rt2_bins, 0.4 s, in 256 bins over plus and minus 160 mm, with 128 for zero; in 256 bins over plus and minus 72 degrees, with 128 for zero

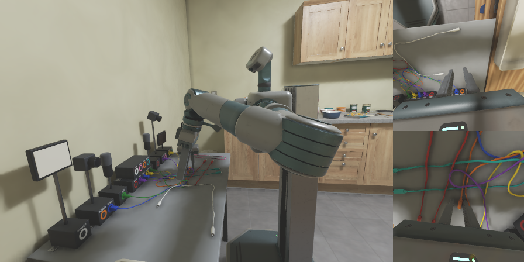R 493 -106 816, 2 -28 -96, 100 7 0, 28. L 404 436 1022, 28 0 -96, 0 100 0, 31. Base. Camera 235 1039 1301, 17 -96 -20, -99 -16 -6

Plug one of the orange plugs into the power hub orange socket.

0 128 128 128 128 128 128 255 128 128 128 128 128 128 194 128 128 128
